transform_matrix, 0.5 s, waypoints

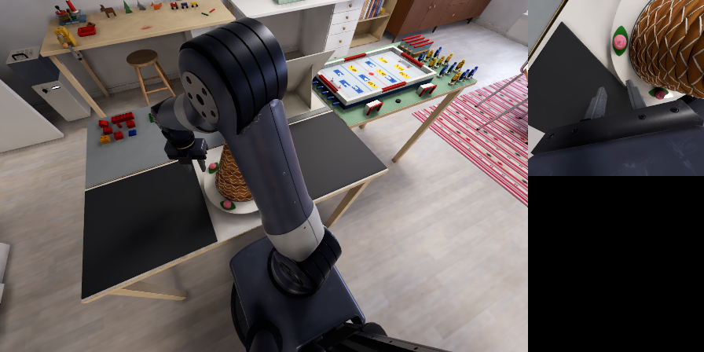R 460 177 131, -1 0 -100, -41 -91 1, 38. Base. Camera 5 126 694, 50 -22 -84, -40 -92 0
matrix: 0.914 -0.406 -0.007 0.460 -0.406 -0.914 -0.003 0.177 -0.005 0.006 -1.000 0.131; gripper: 0.038
base: 0.000 0.000 0.000

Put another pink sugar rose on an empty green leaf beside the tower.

matrix: 0.991 -0.135 -0.012 0.568 -0.135 -0.991 -0.001 0.131 -0.012 0.003 -1.000 0.125
base: 0.000 0.000 -0.001
